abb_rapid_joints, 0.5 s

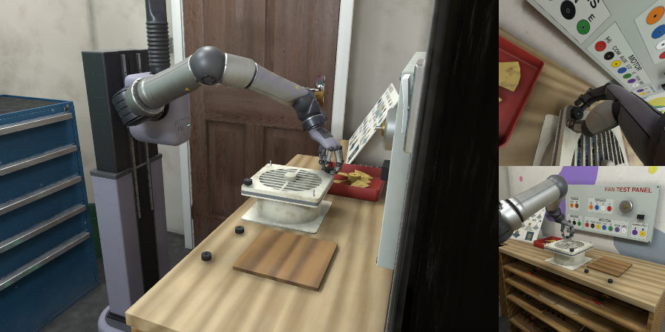R joints 119 11 51 82 -95 -67 100, 598 -21 108, 0 0 -100, 87 -50 0, 25, tips 13 20 104, 20 58 105, 5 58 105, -9 36 47. Torso joints 696. Base. Camera 777 -1035 463, -36 87 -33, 92 38 0
MoveAbsJ [118.7,10.7,51.3,81.6,-94.5,-66.9,99.6], vmax, fine, tool0;
g_MoveTo 25.4;
Set_thumb [13.1,20.3,104.4];
Set_index [20.3,58.4,105.5];
Set_middle [5.0,58.2,105.0];
Set_ring [-8.7,36.1,47.3];
Set_torso [696.1];
Set_base [0.0,0.0,0.0];

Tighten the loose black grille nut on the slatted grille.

MoveAbsJ [113.3,29.5,59.3,86.6,-84.9,-39.1,27.9], vmax, fine, tool0;
g_MoveTo 27.5;
Set_thumb [12.1,19.0,104.4];
Set_index [20.3,59.6,105.4];
Set_middle [4.9,58.6,105.0];
Set_ring [-8.7,34.0,55.0];
Set_base [0.1,0.2,0.0];
